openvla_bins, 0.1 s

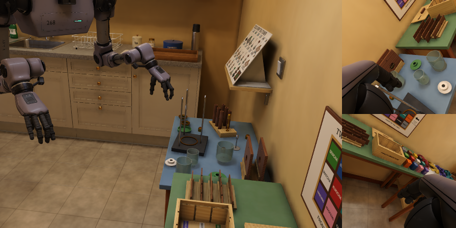R -437 61 979, -6 93 36, 77 27 -58, 96, tips 15 -12 123, 26 105 124, 5 106 125, -16 106 122, -40 102 103. L -53 -94 1431, 1 90 44, -81 -25 53, 92, tips 15 8 124, 25 -98 127, 5 -101 125, -11 -40 66, -27 -38 59. Base. Camera 792, 5 -91 -40

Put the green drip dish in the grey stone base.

128 128 128 128 128 128 255 128 128 128 128 128 128 128 128 128 128 128 128 128 128 128 130 131 146 130 120 125 246 128 128 128 128 128 128 128 128 128 128 128 128 128 128 128 128 128 128
